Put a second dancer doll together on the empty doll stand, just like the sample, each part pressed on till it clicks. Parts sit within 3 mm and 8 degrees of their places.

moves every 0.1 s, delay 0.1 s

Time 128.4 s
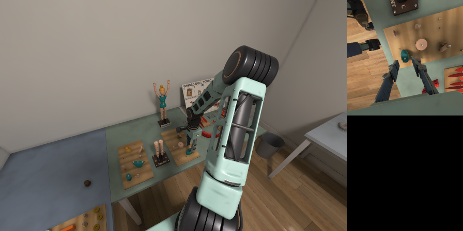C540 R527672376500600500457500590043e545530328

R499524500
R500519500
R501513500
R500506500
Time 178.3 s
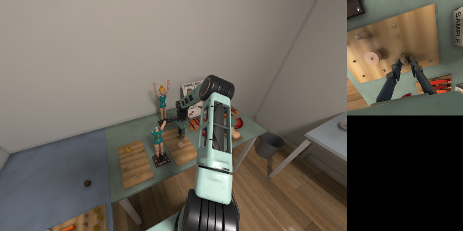C540 R514685410501600500459500591028e536556349

hold
hold
hold
hold
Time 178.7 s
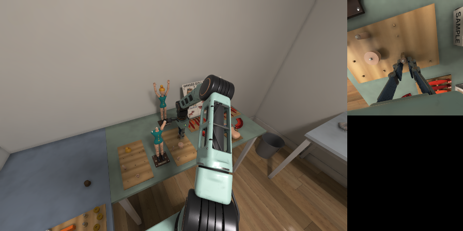C540 R514685410501600500459500591018e536556349

hold
R500493500
R500485500
R500472500
R499460499
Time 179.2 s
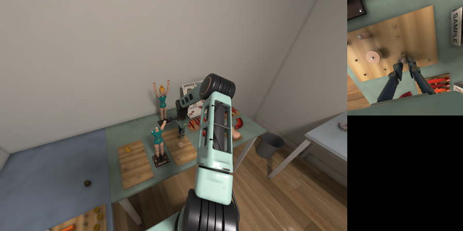C540 R514682410501600501459500591018e537554348

R496448495
R492443491
R488440487e499466475
R484442483
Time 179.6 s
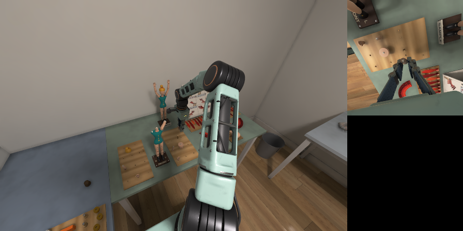C540 R512661409501600501459499591018e536540339

R481445478
R478445475
R476447474499501501500
R476449473
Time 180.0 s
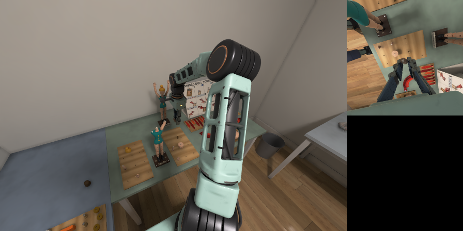C540 R504636400500600502459499591018e534525326

R474449471
R473451470
R471457468
R469463466498500501500
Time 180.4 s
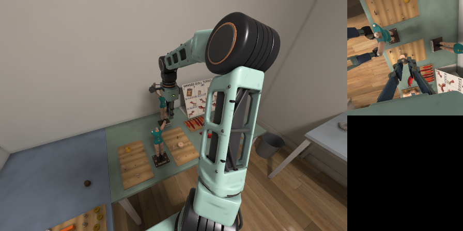C540 R495616389500600502460498592018e528514311

R469476466
R471489467
R473503470
R476513474
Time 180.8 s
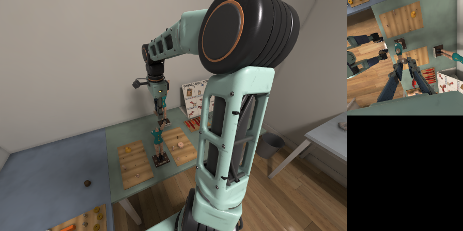C540 R480602373499600500460499592018e522508298

R483515482
R490511489
R496506495
hold
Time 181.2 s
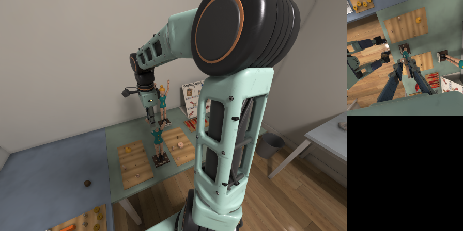C540 R473607365499600500460500592018e520507296

hold
hold
hold
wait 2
R500509500
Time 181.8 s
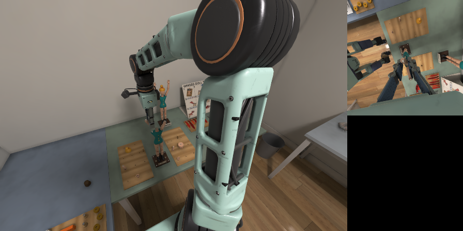C540 R472608364499600500460500592018e520507296

R499518500500499500500
R499520501e504504511
R500518501
R501514500
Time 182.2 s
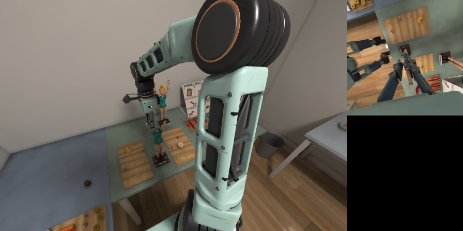C540 R472615364499600499459500591018e521508299

R500511500
R500506499
R500503500
hold
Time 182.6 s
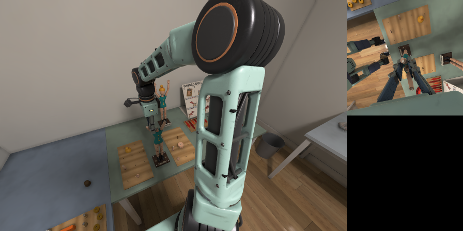C540 R472619364499600500459500591018e521509301

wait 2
R500504500
R500507500
R501507500
hold
